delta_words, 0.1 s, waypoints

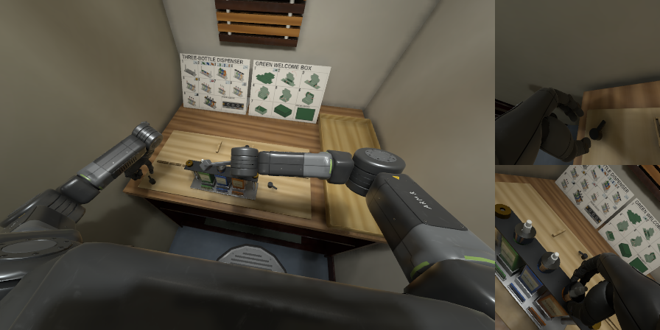R -33 532 344, 0 100 0, -11 0 99, 26, tips 11 27 124, 24 67 125, 6 68 125, -10 43 56, -22 42 51. L -439 600 371, 0 100 0, 93 0 36, 36, tips 16 -22 124, 24 -73 126, 7 -72 126, -10 -41 66, -22 -39 59. Base. Camera 690, 0 82 57, 100 0 0

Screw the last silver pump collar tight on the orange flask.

R right 0 cw 1 close 14t512524492i497487497m499487496r500500500l501498502 L right 0 close 1t500500500i499500500r500500500l500500499 B500500500
